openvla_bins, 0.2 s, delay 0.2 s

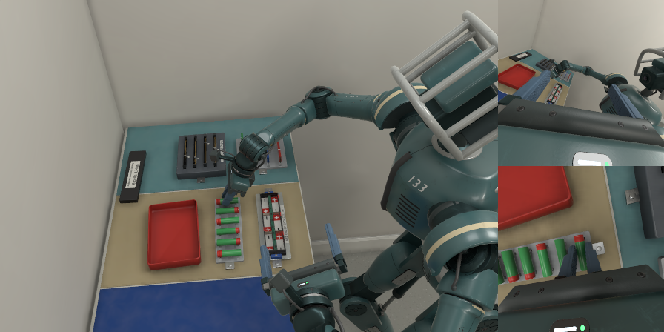R -67 95 1522, -38 69 62, -6 -68 73, 17. L 84 135 913, -9 -63 77, 92 -34 -18, 110. Base. Camera 1996, -5 -72 -69

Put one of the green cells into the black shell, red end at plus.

130 115 114 129 120 119 28 128 128 128 128 128 128 255 128 128 128
